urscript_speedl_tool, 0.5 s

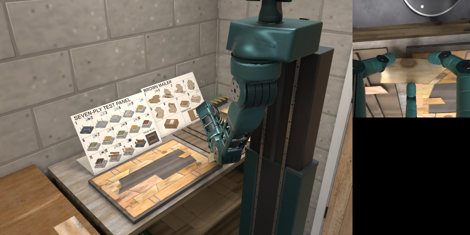R 178 788 1218, 0 100 0, -99 0 -15, 64, tips 0 -38 152, 34 20 152, -37 21 152. Base. Camera 867, -1 44 90, 100 3 0

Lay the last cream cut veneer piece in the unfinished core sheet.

speedl(in_tool([0.000, 0.000, 0.000, 0.00, 0.00, 0.00]), a=5)
rq_move(171)
set_thumb([0.000, 0.000, 0.000])
set_index([0.000, 0.000, 0.000])
set_middle([0.000, 0.000, 0.000])
set_base([0.127, -0.002, -0.055])
